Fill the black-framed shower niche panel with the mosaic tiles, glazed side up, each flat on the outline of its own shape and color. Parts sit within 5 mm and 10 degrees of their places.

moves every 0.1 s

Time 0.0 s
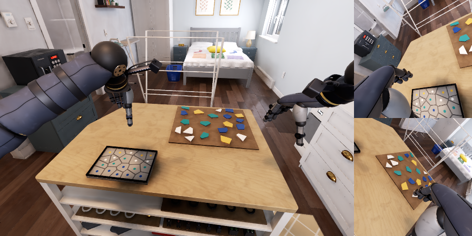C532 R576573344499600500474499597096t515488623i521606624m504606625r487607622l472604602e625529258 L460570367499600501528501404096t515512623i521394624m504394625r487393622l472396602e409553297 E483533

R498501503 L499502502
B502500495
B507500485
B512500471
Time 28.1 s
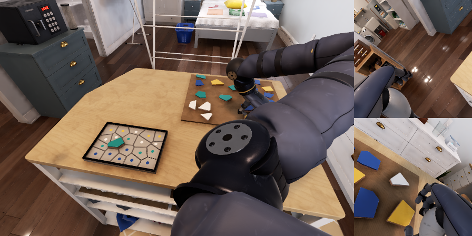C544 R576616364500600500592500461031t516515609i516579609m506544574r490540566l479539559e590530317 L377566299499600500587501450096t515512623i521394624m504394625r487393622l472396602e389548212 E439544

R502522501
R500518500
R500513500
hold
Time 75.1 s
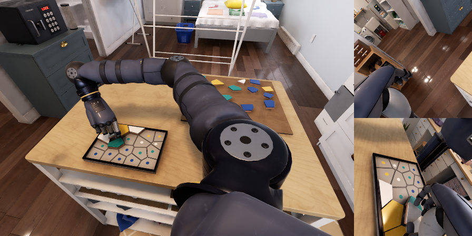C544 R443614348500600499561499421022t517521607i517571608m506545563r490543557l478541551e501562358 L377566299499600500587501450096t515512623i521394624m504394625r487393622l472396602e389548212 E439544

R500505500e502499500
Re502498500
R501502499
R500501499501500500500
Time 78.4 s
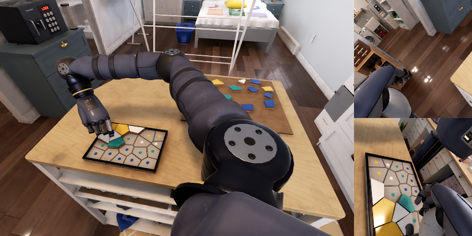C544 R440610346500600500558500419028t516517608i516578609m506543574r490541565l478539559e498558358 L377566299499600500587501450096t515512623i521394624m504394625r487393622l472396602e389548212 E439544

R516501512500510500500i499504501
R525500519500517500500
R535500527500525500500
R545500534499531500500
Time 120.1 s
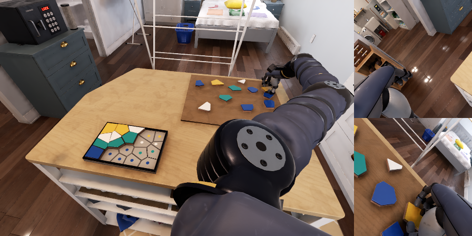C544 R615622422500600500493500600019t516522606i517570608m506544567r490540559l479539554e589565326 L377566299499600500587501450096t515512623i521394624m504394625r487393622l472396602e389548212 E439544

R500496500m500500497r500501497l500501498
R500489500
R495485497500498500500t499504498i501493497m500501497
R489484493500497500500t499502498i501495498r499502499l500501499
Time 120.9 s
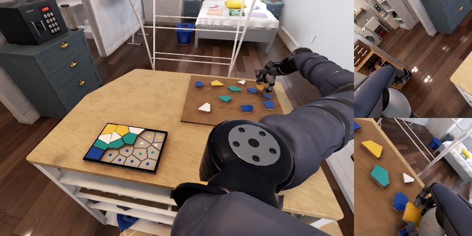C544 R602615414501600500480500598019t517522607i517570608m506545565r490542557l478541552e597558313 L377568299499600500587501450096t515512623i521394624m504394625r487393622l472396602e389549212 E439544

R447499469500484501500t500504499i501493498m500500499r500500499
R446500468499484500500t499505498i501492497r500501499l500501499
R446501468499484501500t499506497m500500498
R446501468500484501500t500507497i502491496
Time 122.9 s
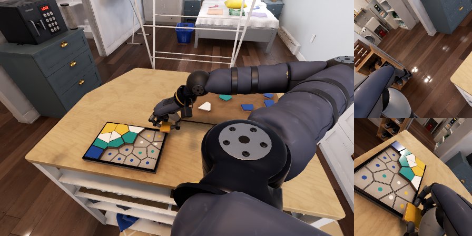C544 R488613350500600500402500521019t516522607i517570608m506545565r490542558l479541552e588550328 L377566299499600500587501450096t515512623i521394624m504394625r487393622l472396602e389548212 E439544

R482505489500495500500
R491506495500497501500
R497507498
R500507499m500500501
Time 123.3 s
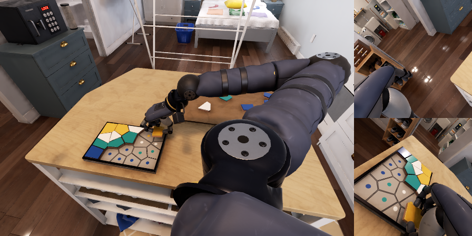C544 R483615347500600500401500516019t516522607i517569608m506545565r490542558l478541553e584551333 L377566299499600500587501450096t515512623i521394624m504394625r487393622l472396602e389548212 E439544

R500506500
R500503500
hold
hold
R500502499
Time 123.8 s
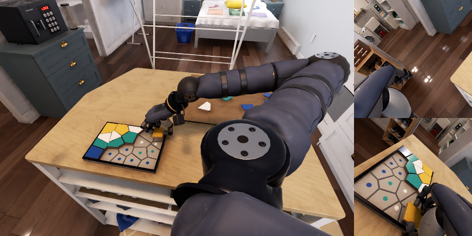C544 R483616347500600500401500516019t516522607i517569608m506545566r490542558l478541553e584551333 L377566299499600500587501450096t515512623i521394624m504394625r487393622l472396602e389548212 E439544

R500504498
R500505499
R500506500
R501506500
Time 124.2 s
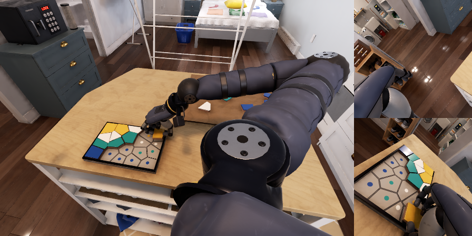C544 R483618346500600500401499516019t516522607i517569608m506545566r490542558l478541553e583551333 L377566299499600500587501450096t515512623i521394624m504394625r487393622l472396602e389548212 E439544

R501506500
R501506500
R501506500i500496499
Rt500501500i500499500e500502499
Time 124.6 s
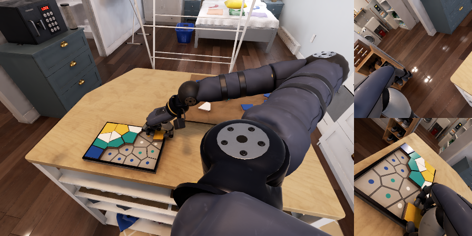C544 R483620347499600500401499516019t516522607i517569608m506545566r490542558l478541553e583551334 L377566299499600500587501450096t515512623i521394624m504394625r487393622l472396602e389548212 E439544

R500502500t500499500i500501500
Rt500497500i500502500
Ri500502500
Rt500499500
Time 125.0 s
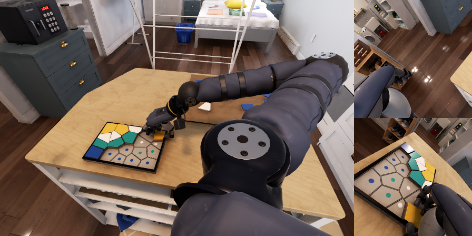C544 R483620347500600500401499516023t516520607i517572609m506545566r490542558l478541553e583551333 L377566299499600500587501450096t515512623i521394624m504394625r487393622l472396602e389548212 E439544

R500500500t500501500i500502500m500499503r500499503l500500502
R500495500i500501499m500499505r500497503
R500487501m500500506r500497504l501498503
R503479510m500500505r500499503l501498503
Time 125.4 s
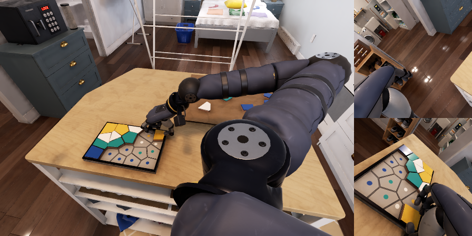C544 R484616347500600500401499516022t516521607i517573608m506544572r490539562l479540556e584551333 L377566299499600500587501450096t515512623i521394624m504394625r487393622l472396602e389548212 E439544

R506475517r500500502l500500503e507502492
R505483513t500500499r500500502l500500503e505504494
Rm500500501r500500502
hold
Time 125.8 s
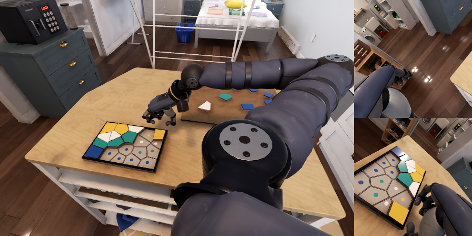C544 R485609352499600500401499516022t517521606i517573608m506544574r490539565l479539559e586551330 L377566299499600500587501450096t515512623i521394624m504394625r487393622l472396602e389548212 E439544

Rr500501501
Rr500501501
R500501500
R502501502t499495501i499506500
R505501507500502500500
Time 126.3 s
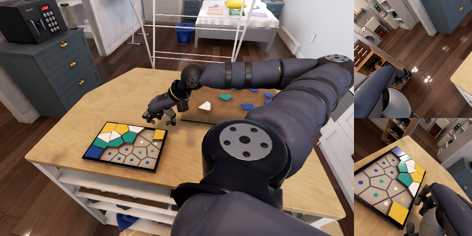C544 R486610352500600500401499516024t516520606i517574608m506544574r490540566l479539559e586551330 L377566299499600500587501450096t515512623i521394624m504394625r487393622l472396602e389548212 E439544

R512501514499505500500
R520501523500509500500
R528500533500513500500t500499500
R534500541500516500500e512500483
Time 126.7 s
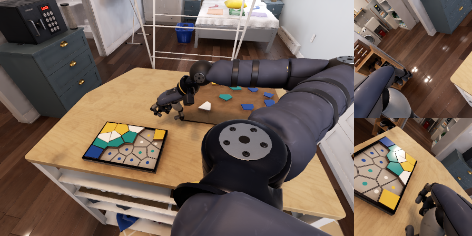C544 R494609362500600500404500529030t516516607i516579608m506544574r490540566l479539559e590550325 L377566299499600500587501450096t515512623i521394624m504394625r487393622l472396602e389548212 E439544

R538500546500517500500e510501485
R540501548500518499500e507501489
R540501548500518499500e505500492
R539500548501518500500e503500495
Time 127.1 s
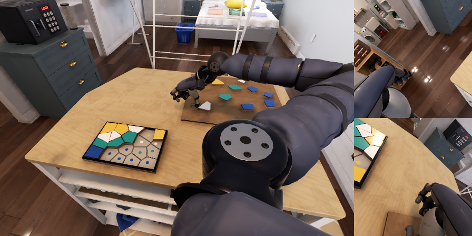C544 R511609382500600499415500553030t516515607i516579608m506544574r490540566l479539559e593550320 L377566299499600500587501450096t515512623i521394624m504394625r487393622l472396602e389548212 E439544

R540500548501518500500e500500500
R540500548500518500500e498501504
R540501548500518499500e495500508
R539501548501518499500e494499509
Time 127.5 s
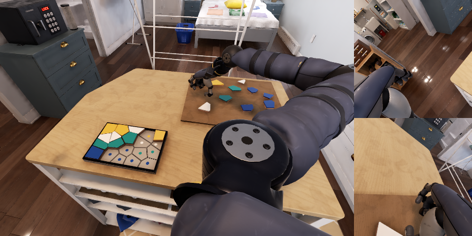C544 R529610402499600499432500574030t516515607i516579608m506544574r490540566l479539559e592552322 L377567299499600500587501450096t515512623i521394624m504394625r487393622l472396602e389549212 E439544

R538501548501518499500e492502512
R539501548501518499500
R539502547501518500500
R537503545501517500500
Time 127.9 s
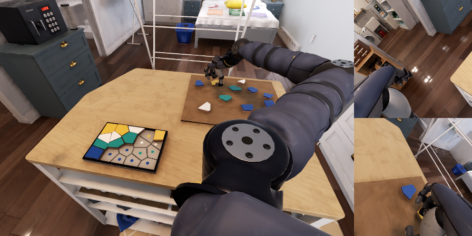C544 R547610423499600499454500589030t516515607i516579608m506544574r490540566l479539559e587553329 L377567299499600500587501450096t515512623i521394624m504394625r487393622l472396602e389549212 E439544

R531503539501515499500
R524504531500512499500
R517504521500508499500
R509504512501504499500
